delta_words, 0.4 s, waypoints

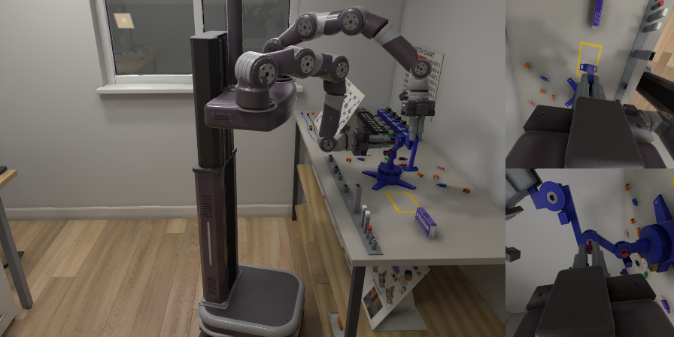R 495 539 1391, 100 1 2, -1 100 6, 13. L 548 474 1265, 1 98 -20, -100 0 -2, 9. Base. Camera 725, 0 42 91, 100 1 0

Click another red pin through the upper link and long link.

R right 11 tipaway 0 close 13 L right 0 tipaway 0 close 9 B500500500
